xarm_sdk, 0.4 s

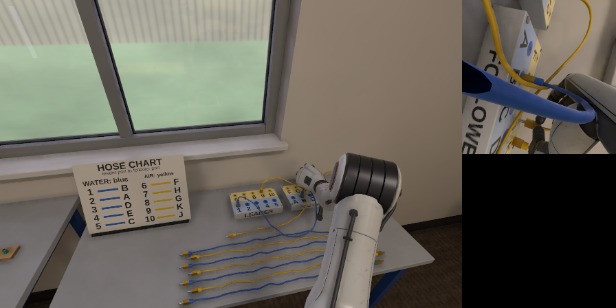R 753 -415 80, 56 -70 -44, 78 62 0, 0, tips 23 52 155, 26 78 158, 9 64 89, -14 62 79, -32 60 72. Base. Camera 29 139 775, 82 -15 -56, -18 -98 0
arm.set_servo_cartesian([752.6, -414.8, 80.1, 179.8, 64.0, 128.2])
arm.set_gripper_position(0)
arm.move_thumb(23.1, 52.3, 155.1)
arm.move_index(26.0, 78.4, 158.3)
arm.move_middle(9.3, 64.4, 88.6)
arm.move_ring(-14.3, 61.6, 79.0)
arm.move_little(-31.5, 59.8, 71.7)
base.move(0.0, 0.0, 0.0)

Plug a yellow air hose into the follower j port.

arm.set_servo_cartesian([750.6, -414.0, 81.5, 180.2, 63.9, 128.5])
arm.set_gripper_position(2)
arm.move_thumb(27.2, 70.4, 146.3)
arm.move_index(30.1, 59.4, 147.4)
arm.move_middle(9.3, 64.6, 88.4)
arm.move_ring(-14.4, 61.7, 78.9)
arm.move_little(-30.8, 59.9, 71.8)
base.move(0.0, 0.2, 0.0)
